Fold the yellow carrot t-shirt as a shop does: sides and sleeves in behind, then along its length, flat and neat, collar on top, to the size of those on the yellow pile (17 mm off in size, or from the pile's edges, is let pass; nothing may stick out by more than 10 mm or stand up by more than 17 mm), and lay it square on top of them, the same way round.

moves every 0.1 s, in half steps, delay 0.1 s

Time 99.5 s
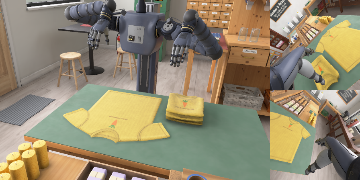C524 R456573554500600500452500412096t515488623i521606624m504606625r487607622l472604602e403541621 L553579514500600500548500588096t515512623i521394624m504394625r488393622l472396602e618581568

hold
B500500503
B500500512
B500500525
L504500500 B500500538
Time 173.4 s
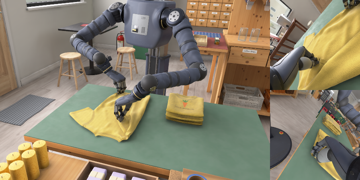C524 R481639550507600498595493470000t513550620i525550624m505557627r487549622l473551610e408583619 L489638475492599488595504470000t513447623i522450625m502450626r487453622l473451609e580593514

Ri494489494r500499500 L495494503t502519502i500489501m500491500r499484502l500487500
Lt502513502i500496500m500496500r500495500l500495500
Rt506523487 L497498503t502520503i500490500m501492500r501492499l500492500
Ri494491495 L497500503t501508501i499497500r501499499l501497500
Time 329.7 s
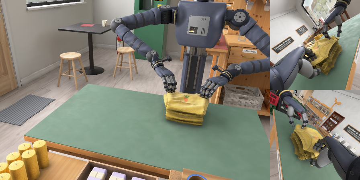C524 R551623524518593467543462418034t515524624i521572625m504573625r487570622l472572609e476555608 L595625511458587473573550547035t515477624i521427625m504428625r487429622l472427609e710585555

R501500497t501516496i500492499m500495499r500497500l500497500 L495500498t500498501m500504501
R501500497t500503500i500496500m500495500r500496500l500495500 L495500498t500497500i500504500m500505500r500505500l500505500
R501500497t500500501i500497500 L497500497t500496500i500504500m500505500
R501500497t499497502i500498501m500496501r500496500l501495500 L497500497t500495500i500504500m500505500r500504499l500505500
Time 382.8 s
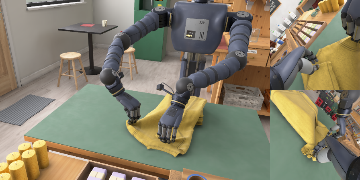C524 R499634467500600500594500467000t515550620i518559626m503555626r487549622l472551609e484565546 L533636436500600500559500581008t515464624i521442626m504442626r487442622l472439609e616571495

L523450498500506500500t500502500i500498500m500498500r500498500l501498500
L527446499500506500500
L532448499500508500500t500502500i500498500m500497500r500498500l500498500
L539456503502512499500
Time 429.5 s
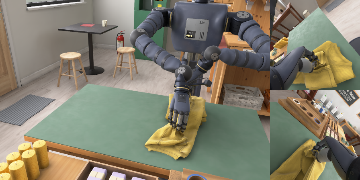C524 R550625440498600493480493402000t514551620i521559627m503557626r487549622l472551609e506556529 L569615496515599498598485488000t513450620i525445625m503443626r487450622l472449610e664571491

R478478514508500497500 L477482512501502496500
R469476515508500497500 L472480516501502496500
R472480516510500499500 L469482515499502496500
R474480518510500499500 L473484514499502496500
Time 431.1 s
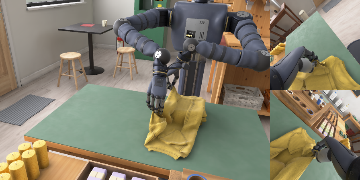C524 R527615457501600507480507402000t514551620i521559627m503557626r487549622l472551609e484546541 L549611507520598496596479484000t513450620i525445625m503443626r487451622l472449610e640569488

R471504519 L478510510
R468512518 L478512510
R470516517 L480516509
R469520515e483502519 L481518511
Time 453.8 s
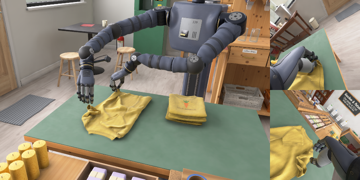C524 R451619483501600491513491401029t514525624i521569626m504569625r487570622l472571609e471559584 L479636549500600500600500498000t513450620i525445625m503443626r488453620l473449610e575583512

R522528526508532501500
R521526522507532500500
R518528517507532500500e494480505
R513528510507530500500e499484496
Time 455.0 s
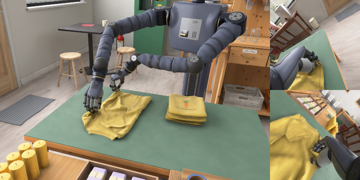C524 R457636490500600500477500403029t514525624i521569626m504569625r487570622l472571609e469559588 L479636549500600500600500498000t513450620i525445625m503443626r488453620l473449610e575583512

hold
Rt501501500i500499500r500498500l500498500
Rt501506499i500497499m500499500r500494500l500494500
Rt500503500i500496500m500497500r500497500l500497500
Rt500505499i500497500m500499500r500496500l500496500
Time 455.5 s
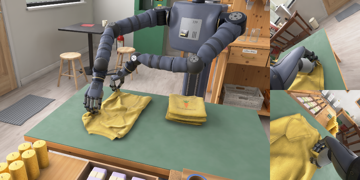C524 R457637490500600500477500403027t515527624i521568625m504569625r487567622l472569610e469559588 L479636549500600500600500498000t513450620i525445625m503443626r488453620l473449610e575583512

Rt501513496i500493498m500497499r500497500
Rt500502500i500498500m500499500l500497500
R500500500t500497501m500497500r500501500l501501500
Rt500501500i500499500m500499500r500498500l501498500
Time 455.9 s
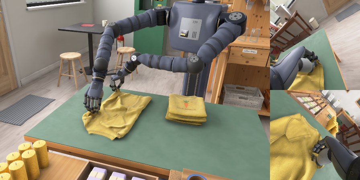C524 R457637490500600500477500403013t516536622i521562624m504566625r487563622l472565610e469559588 L479636549500600500600500498000t513450620i525445625m503443626r488453620l473449610e575583512

Rt502516494i500491497m500495498r500497500l500497500
Rt503527489i500485495m500493497
Rt503523489i500487495m500493497
Rt502517492i499489496m501495499r500498500l500498500
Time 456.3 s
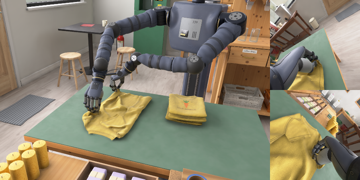C524 R457637490500600500477500403000t517547619i521556623m504561623r487560622l472562609e469559588 L479636549500600500600500498000t513450620i525445625m503443626r488453620l473449610e575583512

Rm501496500r500498500
Rt503514493i499486495m500496500r500497500l500497500
Rt503515492i500484494m500496499r500497500l500497500
Rt503516492m500496499r500497500l500497500
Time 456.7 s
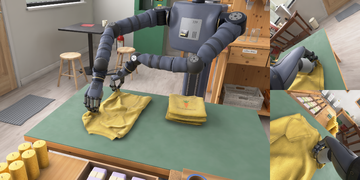C524 R457637490500600500477500403000t516551618i521557624m505556622r487558622l472560610e469559588 L479636549500600500600500498000t513450620i525445625m503443626r488453620l473449610e575583512

Ri498484494m500496499r500497500l500497500
Rt503516491i497483493m500496499
Rt504517491r500498500l501498500
Ri499482492m500495498r500498500
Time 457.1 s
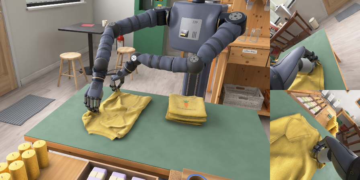C524 R457637490500600500477500403000t515552618i521557625m504554623r487554622l472556610e469559588 L479636549500600500600500498000t513450620i525445625m503443626r488453620l473449610e575583512

Rt504517490
Rt504518490i499481492l500499500
Rm501495498r500499500
R499496498i500480492
R498492497t505518489l500499500
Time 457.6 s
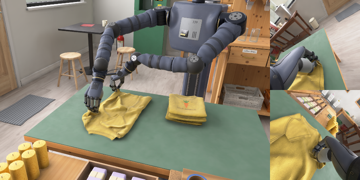C524 R457637490500600500477500403000t514553619i518558625m504553623r487552622l473554610e469559588 L479636549500600500600500498000t513450620i525445625m503443626r488453620l473449610e575583512

R497484492t505519489m501494498r500499500
R496478491i500479491l500499500
R493472488
R492468486t504520488m500494497r500499500l500499500
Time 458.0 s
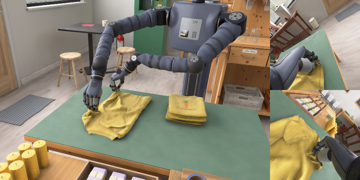C524 R456633489500600500477500403000t515552619i521556625m505553624r487551622l472553610e469558587 L479636549500600500600500498000t513450620i525445625m503443626r488453620l473449610e575583512

R490462483
R491460482
R496476488
R498492497
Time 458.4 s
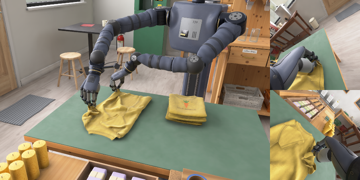C524 R454626485500600500477500403000t515553619i522556625m504553624r487550622l472553610e469555585 L479636549500600500600500498000t513450620i525445625m503443626r488453620l473449610e575583512

Rt503514493i498484493m500496498e499492498
Rt502505497i499489496m500498499
Rt500497500i499494498m500501500
Rt499490502i499498500m500503501
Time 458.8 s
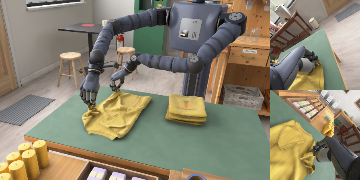C524 R454625485500600500477500403000t515551620i523556625m504553624r487550622l472553610e469554584 L478636549500600500600500498000t513450620i525445625m503443626r488453620l473449610e575583512

hold
Rt500493502m500502501
Rt500494503i500497501m500497501
hold
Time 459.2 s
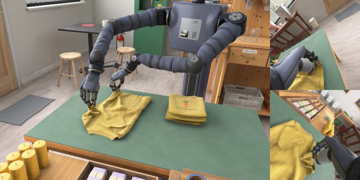C524 R454625485500600500477500403000t514543621i522554626m504555624r487550622l472553610e469554584 L479636549500600500600500498000t513450620i525445625m503443626r488453620l473449610e575583512

Rm500496500
Rt501501501i500498500
hold
Rt501503500
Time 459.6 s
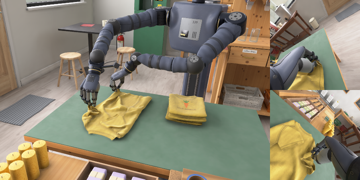C524 R454625485500600500477500403000t514539624i522552626m504551625r487550622l472553610e469554584 L479636549500600500600500498000t513450620i525445625m503443626r488453620l473449610e575583512

Rt501501500i499498499
Rt502515494i498491496m500496498
Rt504527487i498485493m501492496
Rt503519492i499491496m501495498
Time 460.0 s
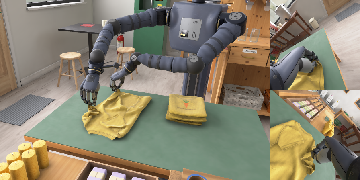C524 R454625485500600500477500403000t514541624i520548625m504549624r487550622l472553610e469554584 L479636549500600500600500498000t513450620i525445625m503443626r488453620l473449610e575583512

Rt503508497i501497499m500499500
Rt502500499i501501500m500501500
Rm500501500
hold
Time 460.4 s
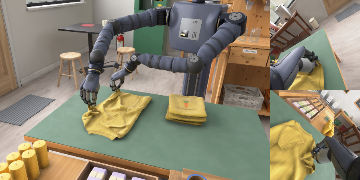C524 R454625485500600500477500403000t514541623i522550625m504550624r487550622l472553610e469554584 L479636549500600500600500498000t513450620i525445625m503443626r488453620l473449610e575583512

hold
Rm500499500
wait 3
Rt501502500
hold
hold
R501500504
R502500509t501501500i499500500m500502500r500502500l500502500
R498500511t501496501i500505501m500506501r500506500l500505500
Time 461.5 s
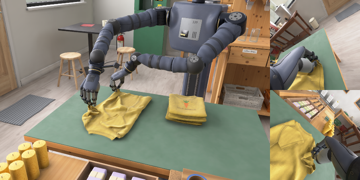C524 R454625486500600500477500403000t514541623i521551625m504550625r487550622l472553610e469554585 L479636549500600500600500498000t513450620i525445625m503443626r488453620l473449610e575583512

R498502511i500509501m500507501r500507500l500507500
R500504510t501491501i500513501m500510501r501508499l500510500
R500504510t500496500i500504499m500504500r500504500l500504500
R500504510t500493500i500506499m500507500r500508500l500507500
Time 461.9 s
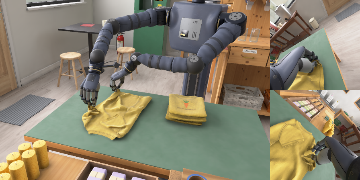C524 R454626488500600500477500403011t515534624i521561626m504559626r488559621l472562610e468554587 L479636549500600500600500498000t513450620i525445625m503443626r488453620l473449610e575583512

R500506510t500497500i500501499m500503499r500504500l500503500
R500506510t500493500i500506500m500507500r500507500l500507500
R499506508t500496500i500503500m500504500r500503500l500504500
R500508507t500493500i500506500m500506500r500506500l500506500
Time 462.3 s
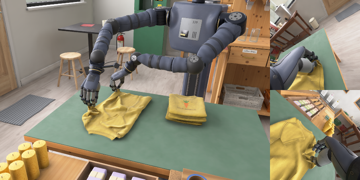C524 R454627490500600500477500403022t515528624i521565625m504565625r487566621l472568610e467554589 L479636549500600500600500498000t513450620i525445625m503443626r488453620l473449610e575583512

R500510507m500504500
R499516506t500497500
R499524506
R499532506
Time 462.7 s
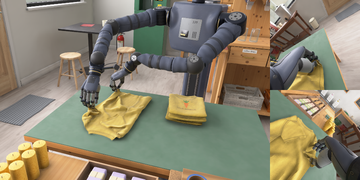C524 R454630491500600500477500403031t515524624i521570625m504570625r487570621l472572610e467555590 L479636549500600500600500498000t513450620i525445625m503443626r488453620l473449610e575583512

R499538506
R501532504
R501524504
R500512503
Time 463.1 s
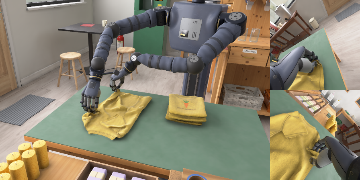C524 R454637492500600500477500403031t515523624i521570625m504570625r487571621l472572610e468559590 L478636549500600500600500498000t513450620i525445625m503443626r488453620l473449610e575583512

hold
R500500500
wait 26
Rt500501500r500496500l500496500
Rt501507499i500497499m500498499r500494500l500494500
Rt500504500i500496500m500496500r500497500l500497500
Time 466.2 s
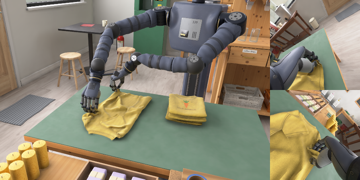C524 R453638493500600500477500403031t515524624i521570625m504570625r487568621l472570610e468560590 L479636549500600500600500498000t513450620i525445625m503443626r488453620l473449610e575583512

Rt501508498i500496499m500498499r500497500l500498500
Rt502519495i499490498m500495499r500498500l500498500
Rt503527490i499485496m500492498r500497500l500497500
Rt502524490i499486496m500492498
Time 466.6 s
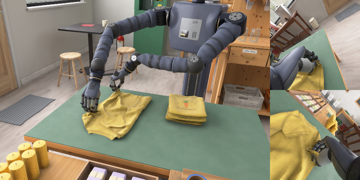C524 R453638493500600500477500403015t516535622i521564624m504566624r487565621l472567610e468560590 L479636549500600500600500498000t513450620i525445625m503443626r489454620l473449610e575583512

Rt501513494m500493498r500496500l500496500
Rt501508497i500491497m500497499r500496500l500496500
Rt501506498m500498500r500496500l500496500
Rt501508497i500489497m500498500r500497500l500497500
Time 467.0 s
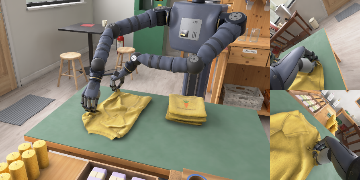C524 R453638493500600500477500403000t516547618i520560624m504558622r487560622l472562610e468560590 L479636549500600500600500498000t513450620i525445625m503443626r489454620l473449610e575583512

Rm500497500r500497500l500497500
Rt502514494i499486495m500495499
Rt502515493i499486495r500498500
Rt503518491i499483494m500494498r500498500l501498500
Rt503519490i499482493m501494498r500498500
Rt503520489i499481492m501493497r500498500l500498500
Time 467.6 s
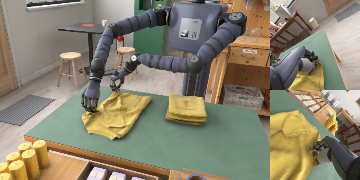C524 R453638493500600500477500403000t516548619i520559625m504556623r487555622l472558610e468560590 L479636549500600500600500498000t513450620i525445625m503443626r489454620l473449610e575583512

Rr500498500l500498499
Rm500493497
Rt504521489i501480492l500499500
hold
Rm501492497
Rt503521489i498480492r500499500l500499500
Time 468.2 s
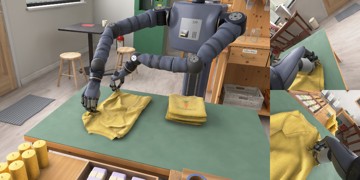C524 R453638493500600500477500403000t516549619i521559625m504556624r487553622l472555609e468560590 L479636549500600500600500498000t513450620i525445625m503443626r489454620l473449610e575583512

R499496498m501492497
R499490496i497479491r500499500l500499500
R498482491t503521488m501491496r500499500l500499500
R496476488r500499500
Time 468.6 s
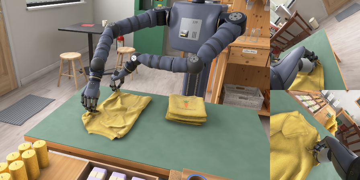C524 R453637492500600500477500403000t515549620i518559626m504555625r487552622l472554609e468560589 L479636549500600500600500498000t513450620i525445625m503443626r489454620l473449610e575583512

R495470486m501491496
R494464485e499480486
R492460483
R492464483
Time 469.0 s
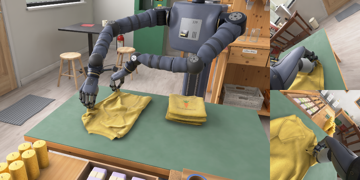C524 R452631489500600500477500403000t515549620i517560626m504555625r487551622l472553609e468557588 L479636549500600500600500498000t513450620i525445625m503443626r489454620l473449610e575583512

R496480491t504521488
Ri503477491
hold
Rt504522488l500499500
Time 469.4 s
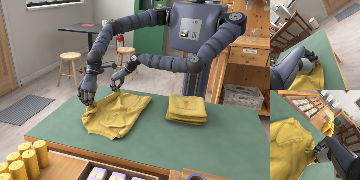C524 R451626487500600500477500403000t515549620i515560626m504555625r487551622l472553609e469555586 L479636549500600500600500498000t513450620i525445625m503443626r489454620l473449610e575583512

Rr500499500
Rt504522487
Rt504522487i503476490m501490495r500499500
hold
hold
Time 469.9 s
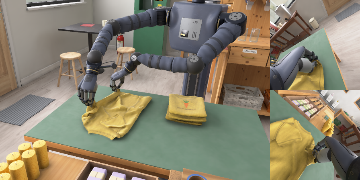C524 R451626487500600500477500403000t518550620i520560626m504554624r487550622l472552609e469555586 L479636549500600500600500498000t513450620i525445625m503443626r489454620l473449610e575583512

Rt501523487l500499500
Rr500499500
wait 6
R493494498499512496500 L498498501
R485490496500524490500 L497496502
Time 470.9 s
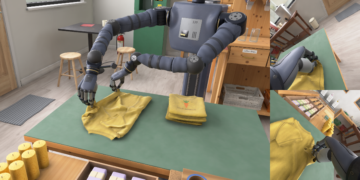C524 R451626487500600500477500403000t519550620i523560627m504551623r487549622l472551609e469555586 L479636549500600500600500498000t513450620i525445625m503443626r489454620l473449610e575583512

R480490497500530487500 L497496502
R482492499500530487500 L498496504
R483490498499530488500
R483490498499530488500 L498496504
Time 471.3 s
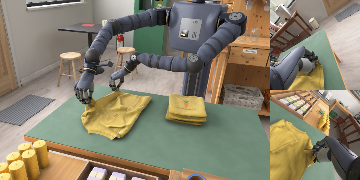C524 R448625487507600499460502408000t519550620i523560627m504551623r487549622l472551609e469554585 L478636549500600500600500498000t513450620i525445625m503443626r489454620l472449610e574583513

R484492499499530488500
R484494499499530488500 L498496501
R484494499500530487500e504492489 L498498501
R486494498499530488500e503490488 L500498503
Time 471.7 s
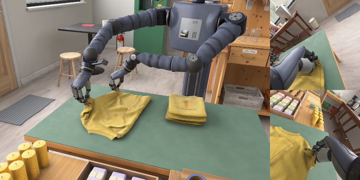C524 R444623486517598495439507421000t519550620i523560627m504551623r487549622l472551609e470553584 L478635550500600500600500498000t513450620i525445625m503443626r489454620l472449610e574582513

R486496498497530490500 L501498504
R486496498494532489500
R486496501493532490500 L500498503
R486496501493532490500 L500498503
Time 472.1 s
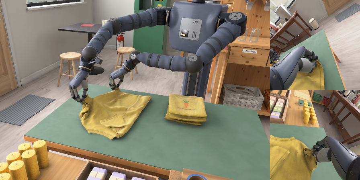C524 R442622486524596488423511437000t519550620i523560627m504551623r487549622l472551609e470552582 L477635551500600500600500497000t513450620i525445625m503443626r488453620l472449610e573582513

R487496500493532490500 L500498503
R489498498493532490500 L500498503
R490498500494532489500 L501498504
R490498500494532489500
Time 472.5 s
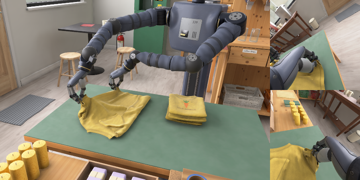C524 R439621485527594477411515457000t519550620i523560627m504551623r487549622l472551609e470552583 L477634551500600500600500497000t513450620i525445625m503443626r488453621l472449610e573582513

R490496497494532492500e503494490
R492498499494532492500e502492493 L501500504
R492498499493532490500
R490500500493530490500 L502500503
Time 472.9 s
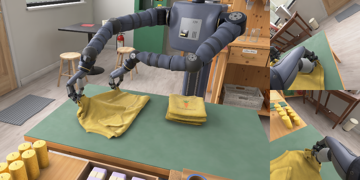C524 R437621485526590466404520479000t519550620i523560627m504551623r487549622l472551609e470552582 L477634552500600500600500497000t513450620i525445625m503443626r488452621l472449610e573582514

R494498499496518495500
R497498500499506498500
hold
R500500500500500500500
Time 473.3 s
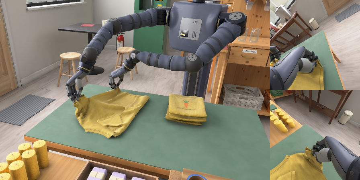C524 R435621484525588460403524492000t519550620i523560627m504551623r487549622l472551609e471552581 L477634552500600500600500497000t513450620i525445625m503443626r488451621l472449610e573582514

hold
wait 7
R514486499501504504500 L504494502500502500500
R527474499499510508500 L507486500500504500500
R534472499497512510500 L510482497500506500500
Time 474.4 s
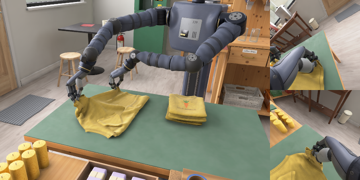C524 R436620485524588459403523494000t519550620i523560627m504551623r487549622l472551609e470551582 L477633552500600499600500497000t513450620i525445625m503443626r488451621l472449610e573582513

R536474501497512510500 L512484499502506499500
R537478499499512508500 L509486498502506499500e504486482
R534482499500512510500 L510488497500506500500e502480479
R536486498501508512500 L511490494500506500500e503480478
